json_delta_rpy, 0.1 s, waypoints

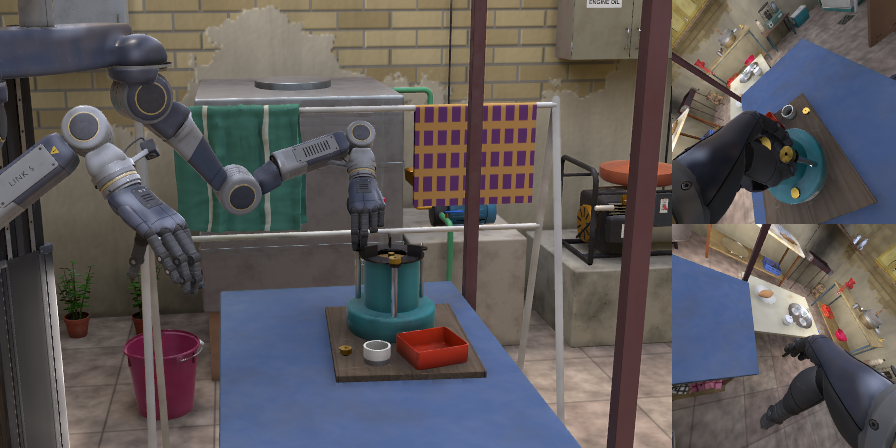R 462 -203 332, 0 0 -100, 100 0 0, 96, tips 15 -12 123, 21 106 124, 4 106 125, -13 107 122, -28 104 102. L 425 497 202, 0 0 -100, -55 83 0, 22, tips 15 -27 124, 24 -63 126, 6 -64 125, -9 -40 66, -22 -39 60. Base. Camera 1268 -1162 735, -46 85 -26, 88 47 -1

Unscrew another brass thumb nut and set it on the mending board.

{"right": {"position": {"x": 0.3, "y": -0.7, "z": -0.3}}, "left": {"position": {"x": 0.1, "y": 0.0, "z": -0.1}, "rotation": {"roll": 0.0, "pitch": 0.1, "yaw": 0.2}, "grip": 0.20, "thumb": {"thumb_x": 0.1, "thumb_y": 1.2, "thumb_z": -0.2}, "index": {"index_x": -0.1, "index_y": 4.7, "index_z": -0.2}, "middle": {"middle_x": 0.0, "middle_y": 3.6, "middle_z": -0.1}, "ring": {"ring_x": 0.0, "ring_y": -0.1, "ring_z": -0.4}, "little": {"little_x": 0.2, "little_y": 0.1, "little_z": 0.0}}, "base": {"forward": 0.1, "left": 0.1, "turn_left": 0.0}}
